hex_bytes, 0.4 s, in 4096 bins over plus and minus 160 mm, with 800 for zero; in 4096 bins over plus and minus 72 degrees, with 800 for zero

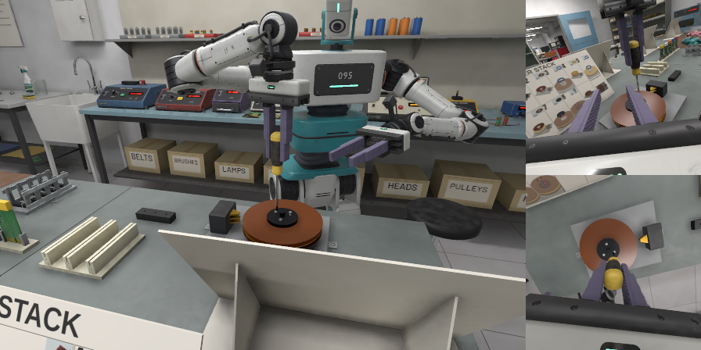R 32 235 639, 0 100 -2, -78 1 62, 29. L 191 254 655, -82 16 -55, -54 10 84, 52. Base. Camera 463, 0 41 91, 100 1 0

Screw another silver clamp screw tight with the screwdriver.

7FE8138378077F13E1D9D800800800800800800981800800800
